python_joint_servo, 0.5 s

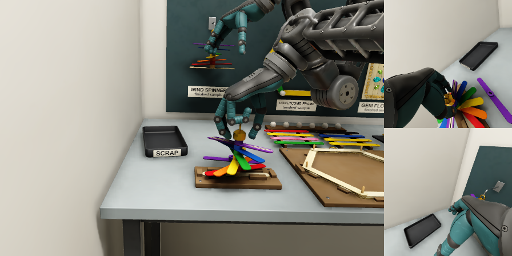R joints 11 -8 -19 136 -31 -110 53, 466 -158 268, 29 26 -92, 67 -74 0, 96, tips 15 -12 123, 21 106 124, 4 106 125, -13 107 122. L joints 60 40 -87 122 25 -82 83, 452 74 110, 0 0 -100, -100 4 0, 35, tips 15 -22 124, 24 -72 125, 6 -72 125, -10 -40 66. Torso joints 392. Camera 571 639 300, -3 -95 -31, -100 2 3
right.servo_j([0.187, -0.137, -0.331, 2.381, -0.544, -1.918, 0.927])
right.gripper.move(0.096)
right.move_thumb(0.015, -0.012, 0.123)
right.move_index(0.021, 0.106, 0.124)
right.move_middle(0.004, 0.106, 0.125)
right.move_ring(-0.013, 0.107, 0.122)
left.servo_j([1.048, 0.706, -1.524, 2.134, 0.441, -1.434, 1.443])
left.gripper.move(0.035)
left.move_thumb(0.015, -0.022, 0.124)
left.move_index(0.024, -0.072, 0.125)
left.move_middle(0.006, -0.072, 0.125)
left.move_ring(-0.010, -0.040, 0.066)
torso.move(0.392)

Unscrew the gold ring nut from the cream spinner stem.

right.servo_j([0.189, -0.137, -0.331, 2.379, -0.545, -1.918, 0.927])
left.servo_j([1.307, 0.873, -1.738, 2.047, 0.989, -0.721, 0.430])
left.gripper.move(0.036)
left.move_index(0.024, -0.073, 0.125)
left.move_middle(0.006, -0.073, 0.125)
